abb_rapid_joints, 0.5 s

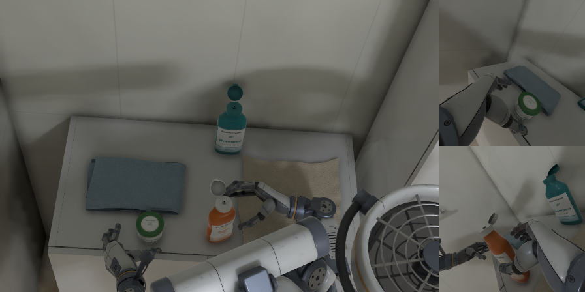R joints -26 20 42 98 122 -74 -19, 317 -284 103, 28 94 -19, 94 -22 26, 70, tips 15 4 125, 21 89 125, 4 89 126, -13 90 122, -27 92 108. L joints 36 33 -75 117 -9 -55 130, 429 -63 64, 25 -78 -57, -95 -31 0, 96, tips 15 12 123, 21 -104 125, 4 -106 125, -13 -107 122, -28 -105 102. Torso joints 548. Camera -162 386 1625, 35 -42 -83, -69 -72 8
T_ROB_R: MoveAbsJ [-26.4,19.8,42.1,97.8,122.0,-73.5,-19.2], vmax, fine, tool0;
T_ROB_R: g_MoveTo 70.4;
T_ROB_R: Set_thumb [15.1,3.9,124.7];
T_ROB_R: Set_index [20.8,89.4,125.3];
T_ROB_R: Set_middle [4.2,89.3,125.6];
T_ROB_R: Set_ring [-12.8,90.1,121.6];
T_ROB_R: Set_little [-27.3,92.1,108.2];
T_ROB_L: MoveAbsJ [35.9,32.6,-74.8,117.3,-9.3,-55.4,129.8], vmax, fine, tool0;
T_ROB_L: g_MoveTo 96.0;
T_ROB_L: Set_thumb [14.7,11.6,123.1];
T_ROB_L: Set_index [21.1,-104.3,124.7];
T_ROB_L: Set_middle [3.9,-106.5,125.5];
T_ROB_L: Set_ring [-12.7,-106.8,121.7];
T_ROB_L: Set_little [-28.4,-104.5,102.2];
Set_torso [548.3];

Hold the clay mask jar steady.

T_ROB_R: MoveAbsJ [-29.2,40.5,50.0,108.5,119.1,-68.6,3.7], vmax, fine, tool0;
T_ROB_R: g_MoveTo 85.6;
T_ROB_R: Set_thumb [15.1,-3.3,124.7];
T_ROB_R: Set_index [20.9,97.4,125.3];
T_ROB_R: Set_middle [4.1,97.4,125.6];
T_ROB_R: Set_ring [-12.8,98.0,121.6];
T_ROB_R: Set_little [-28.0,98.1,106.2];
T_ROB_L: MoveAbsJ [36.0,32.6,-74.8,117.4,-9.2,-55.5,129.8], vmax, fine, tool0;
T_ROB_L: g_MoveTo 95.6;
T_ROB_L: Set_thumb [14.8,11.8,123.0];
T_ROB_L: Set_index [21.1,-106.1,124.0];
T_ROB_L: Set_middle [4.0,-106.8,125.4];
T_ROB_L: Set_ring [-12.6,-106.1,121.8];
T_ROB_L: Set_little [-28.5,-104.2,102.4];
